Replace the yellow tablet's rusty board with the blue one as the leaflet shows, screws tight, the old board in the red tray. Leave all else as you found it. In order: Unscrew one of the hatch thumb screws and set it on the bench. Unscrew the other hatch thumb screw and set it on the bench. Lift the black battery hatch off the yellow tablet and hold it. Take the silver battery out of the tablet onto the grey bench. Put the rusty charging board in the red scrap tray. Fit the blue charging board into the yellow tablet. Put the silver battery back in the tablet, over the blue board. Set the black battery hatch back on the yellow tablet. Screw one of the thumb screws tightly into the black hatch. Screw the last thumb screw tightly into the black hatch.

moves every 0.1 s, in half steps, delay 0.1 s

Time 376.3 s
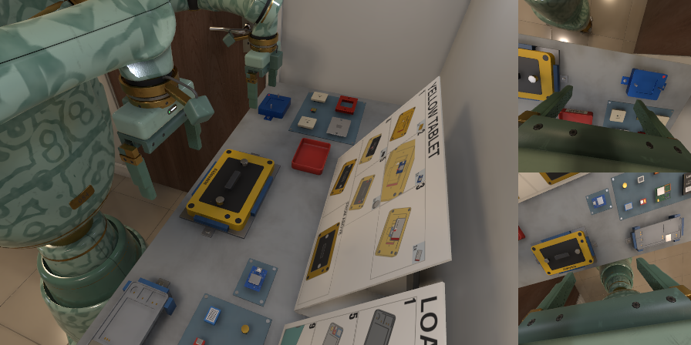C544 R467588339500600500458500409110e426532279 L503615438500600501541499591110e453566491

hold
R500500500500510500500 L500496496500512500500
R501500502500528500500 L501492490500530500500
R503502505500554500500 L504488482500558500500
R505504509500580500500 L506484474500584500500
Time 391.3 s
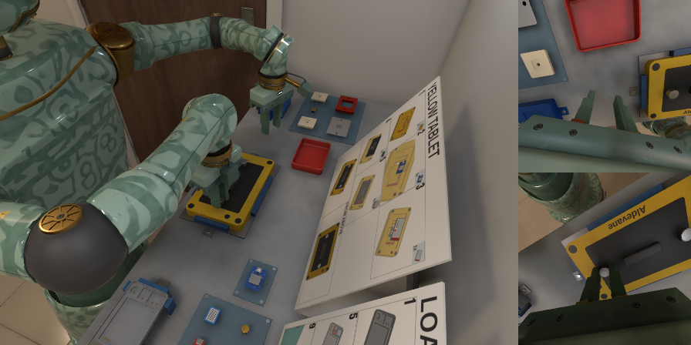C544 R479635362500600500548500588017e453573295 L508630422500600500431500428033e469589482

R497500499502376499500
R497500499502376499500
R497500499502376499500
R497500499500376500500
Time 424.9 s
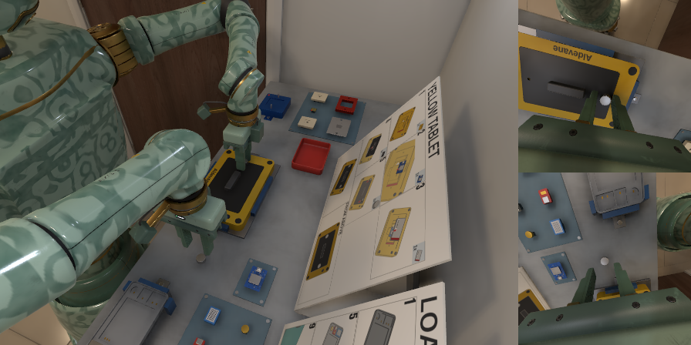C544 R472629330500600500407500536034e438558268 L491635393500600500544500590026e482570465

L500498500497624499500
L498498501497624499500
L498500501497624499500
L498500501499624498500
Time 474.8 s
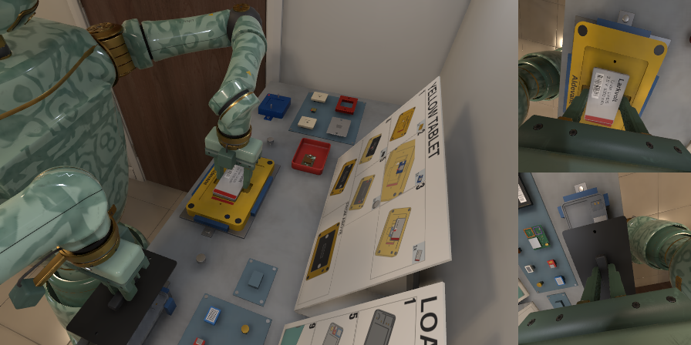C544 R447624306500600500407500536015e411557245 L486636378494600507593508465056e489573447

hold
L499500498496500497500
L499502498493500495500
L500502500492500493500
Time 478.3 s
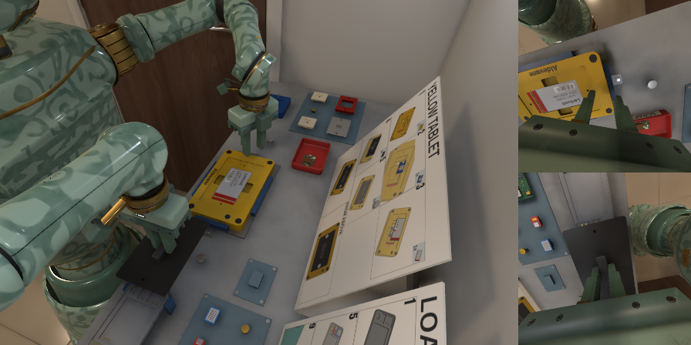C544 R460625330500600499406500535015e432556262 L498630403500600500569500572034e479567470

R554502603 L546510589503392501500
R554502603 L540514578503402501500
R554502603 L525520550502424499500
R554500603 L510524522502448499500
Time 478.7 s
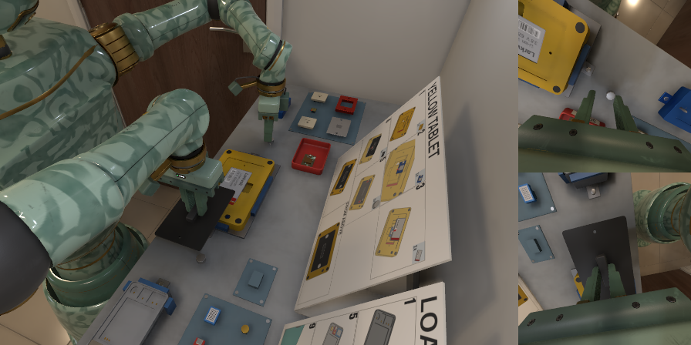C544 R471626351499600499407500536015e446557282 L507633420499600500502500600034e470569481

R553500601 L501518506502474499500
R551504598 L500506500
R543512579 L497500499500500500500
R531520556
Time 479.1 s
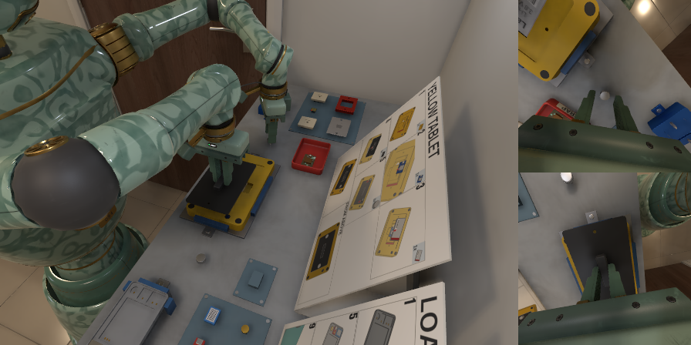C544 R481627372499600499406500535015e453559304 L508636421500600500485500599034e469570482

R518526529 L499498498
R508528511502500499500
R503518501
hold
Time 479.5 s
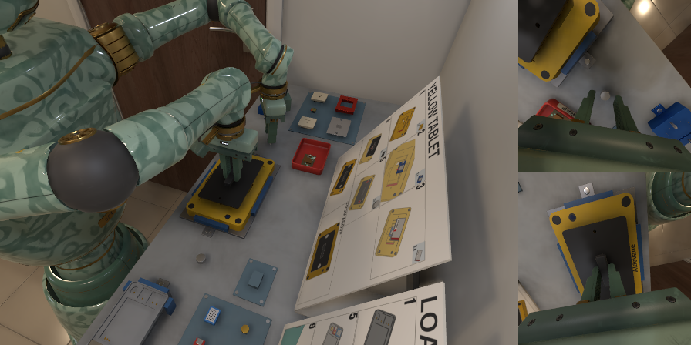C544 R485632378500600500407500536015e454564314 L508636421500600500485500599034e469570482

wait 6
R498498501
hold
hold
R498500501507500505500
R497502504512500509500
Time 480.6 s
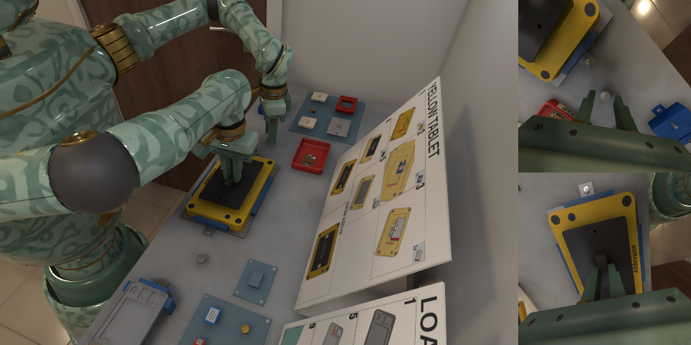C544 R485632378500600500407500536015e454564313 L508636421500600500486500599034e469570482

R498504501
R498504501504500503500
R499504498
R500502496
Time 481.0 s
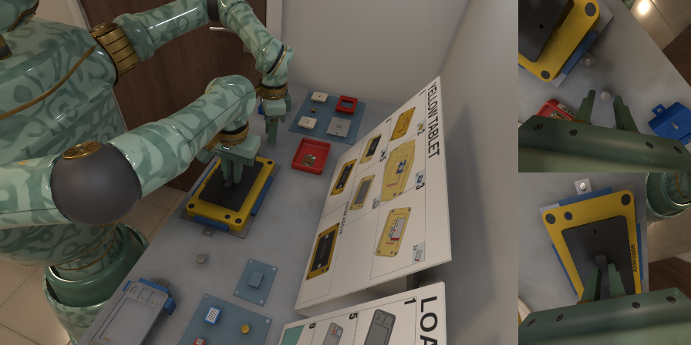C544 R485633378496600506407494535015e455567311 L508636421500600500486500599034e469570482

R501500493
R502498495
R501500497497500499500
R500504496495500496500
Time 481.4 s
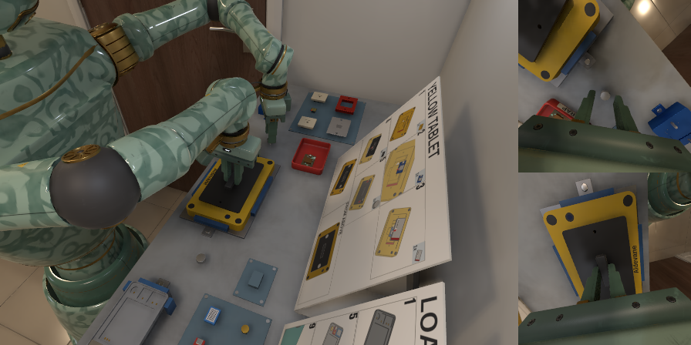C544 R485634377496600506407494535015e455567310 L508636421500600500486500599034e469570482

R500506496493500495500
R499506498493500495500
R499506498494500497500
R497504499495500496500
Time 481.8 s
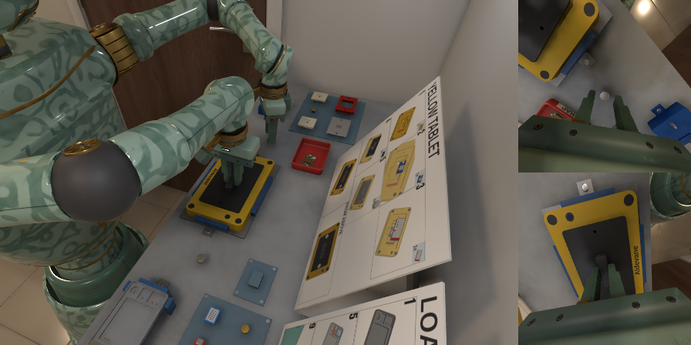C544 R485635377498600502407497536015e455566312 L508636422500600500485500599034e469570482

R497502499
R498502501499500498515
R498500501
hold
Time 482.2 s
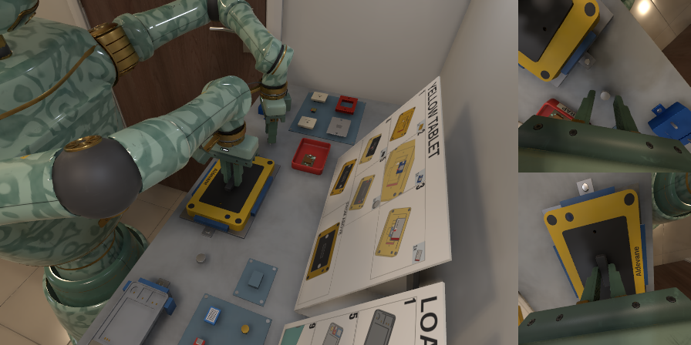C544 R485635377500600500407500536029e454566313 L508636421500600500486500599034e469570482

hold
hold
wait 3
L499508503
L499518503
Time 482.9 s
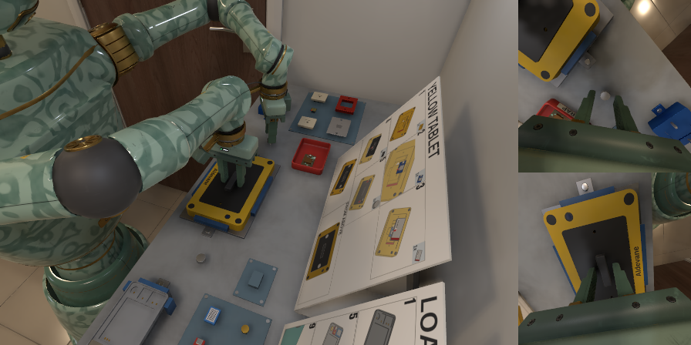C544 R485635377500600500407500536030e454566313 L508636421500600500486500599034e469570482

L501522502
L500520500
L498512501
hold
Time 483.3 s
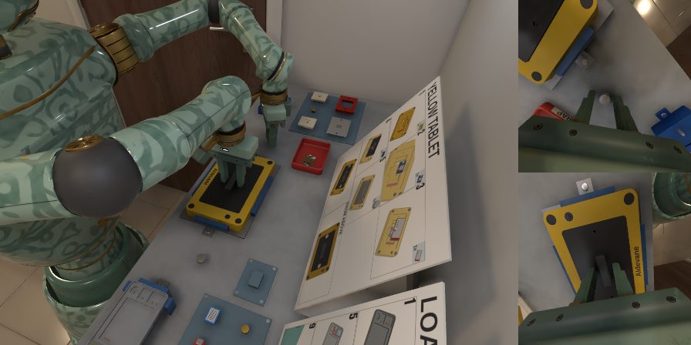C544 R485635378500600500407500536030e454566313 L508641422500600500486500599034e470571482

hold
L499498498500500500475
hold
hold
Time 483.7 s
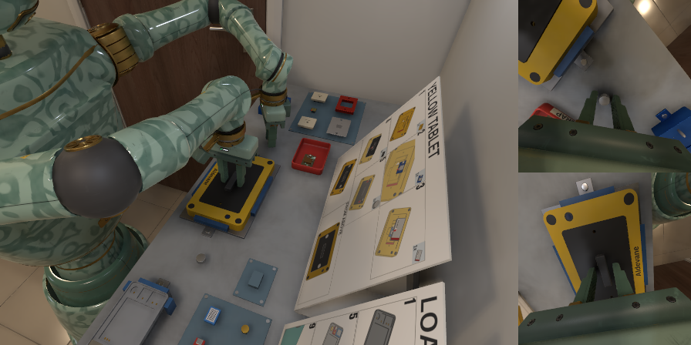C544 R485635378500600500407500536030e454566313 L508641422500600500486500599017e470572482

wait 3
R499484498500500500504 L498486501500496500500
R497470495500494500500 L497470499500490500500
R491466475500466500500 L492452490500482500500
R485472451500434500500 L485446476500474500500
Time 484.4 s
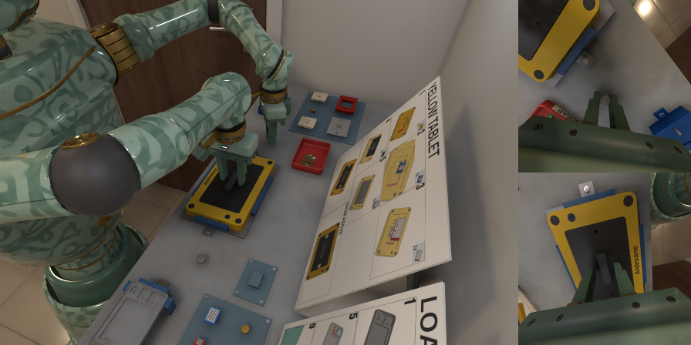C544 R485633377500600500406500534034e454564313 L508638422500600500482500598017e469571482

R480486422500414500500 L470458450500470500500
R475498404500406500500 L457478425501468502500
R471506397500404500500 L449492414501468502500
R470506395500404500500 L446496413501468502500
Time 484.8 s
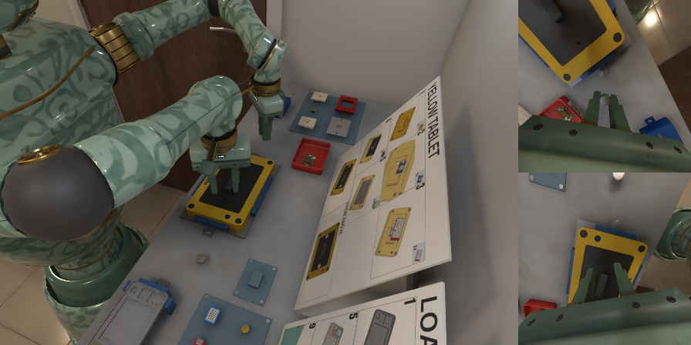C544 R481629363501600500402501480034e452559298 L503630412500600500463500593017e472565478

R470506395498404501500 L452498424500472500500
R471506397498404501500 L460502435500476500500
R473510405499408503500 L475510459498482501500
R478516418501416502500 L487518480498486501500
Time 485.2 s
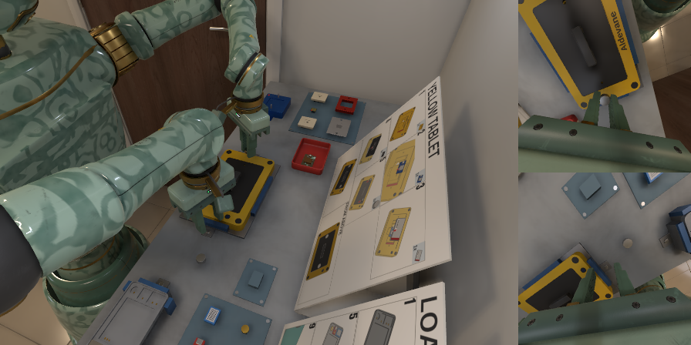C544 R475631342501600500437501422034e444556279 L493630396500600501445500583017e479559466

R486522449500436500500 L495514496
R492524477498458501500
R497518495498478501500
hold
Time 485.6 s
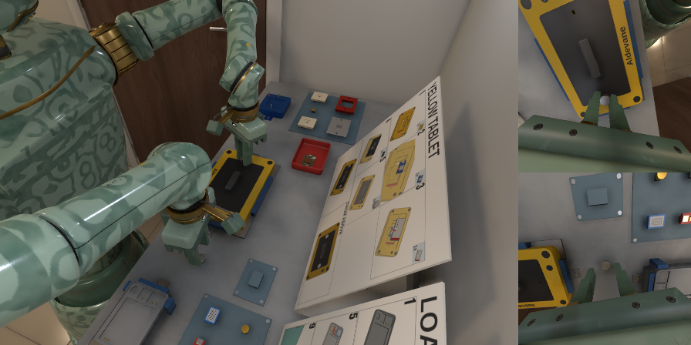C544 R472635330500600501480501402034e439557270 L492633394500600500440500580017e481560464

hold
hold
hold
L499502498
L499504498
